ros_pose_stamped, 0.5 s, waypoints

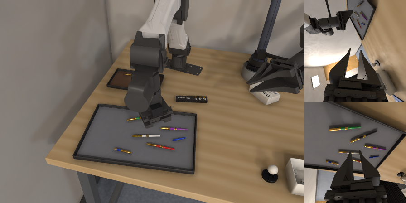R 452 -246 856, -3 8 -100, -72 69 8, 22. L 295 8 952, 74 -56 -37, -6 49 -87, 26. Camera 958 11 1398, -69 -33 -64, -43 90 0
right_pose: {position: {x: 0.4522, y: -0.2456, z: 0.8555}, orientation: {x: -0.394, y: 0.918, z: 0.044, w: 0.001}}
right_gripper: {position: 0.0224}
left_pose: {position: {x: 0.2945, y: 0.0077, z: 0.9520}, orientation: {x: -0.230, y: 0.794, z: -0.450, w: 0.338}}
left_gripper: {position: 0.0264}

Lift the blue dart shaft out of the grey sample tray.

right_pose: {position: {x: 0.4407, y: -0.2043, z: 0.8544}, orientation: {x: -0.016, y: 1.000, z: 0.020, w: -0.008}}
left_pose: {position: {x: 0.2953, y: 0.0081, z: 0.9522}, orientation: {x: -0.393, y: 0.748, z: -0.479, w: 0.238}}
